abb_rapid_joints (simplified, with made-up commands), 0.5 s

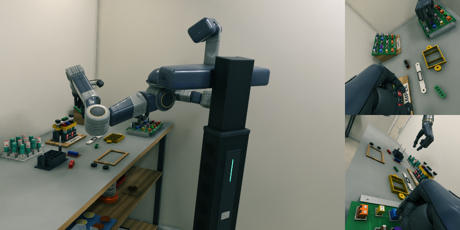R joints 13 71 -75 49 123 -77 -79, 518 51 60, -17 32 -93, -24 90 36, 0, tips 21 44 80, 18 47 124, 6 44 75, -10 40 66, -22 38 60. L joints 93 79 -66 96 102 -84 -33, 407 411 168, -1 0 -100, -82 58 0, 11, tips 15 -28 124, 15 -65 125, 6 -43 74, -10 -40 66, -21 -39 59. Torso joints 516. Base. Camera -1182 1041 650, 79 -56 -26, -56 -82 9
T_ROB_R: MoveAbsJ [13.5,70.8,-74.5,48.7,123.2,-77.3,-78.9], v10, fine, tool0;
T_ROB_R: g_MoveTo 0.0;
T_ROB_R: Set_thumb [20.9,44.5,80.2];
T_ROB_R: Set_index [17.6,47.3,124.4];
T_ROB_R: Set_middle [6.1,43.5,74.6];
T_ROB_R: Set_ring [-9.9,39.9,66.4];
T_ROB_R: Set_little [-21.8,38.5,60.0];
T_ROB_L: MoveAbsJ [92.6,78.8,-66.4,95.8,101.5,-83.7,-33.1], v10, fine, tool0;
T_ROB_L: g_MoveTo 10.7;
T_ROB_L: Set_thumb [15.4,-28.5,124.0];
T_ROB_L: Set_index [15.1,-65.3,125.4];
T_ROB_L: Set_middle [5.9,-43.1,73.6];
T_ROB_L: Set_ring [-9.7,-39.9,66.0];
T_ROB_L: Set_little [-21.2,-39.0,59.2];
Set_torso [516.2];
Set_base [0.0,0.0,0.0];

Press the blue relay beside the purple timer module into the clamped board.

T_ROB_R: MoveAbsJ [12.3,69.6,-74.4,47.8,122.4,-76.0,-79.4], v30, fine, tool0;
T_ROB_R: Set_thumb [20.9,44.6,80.3];
T_ROB_R: Set_index [17.2,47.1,124.4];
T_ROB_R: Set_middle [5.7,43.2,74.1];
T_ROB_R: Set_ring [-10.4,40.3,66.4];
T_ROB_R: Set_little [-21.7,38.5,59.9];
T_ROB_L: g_MoveTo 10.1;
T_ROB_L: Set_thumb [15.5,-28.5,124.0];
T_ROB_L: Set_index [15.6,-64.8,125.3];
T_ROB_L: Set_middle [5.7,-43.3,73.8];
T_ROB_L: Set_little [-21.3,-38.9,58.9];
Set_base [0.0,0.1,0.0];
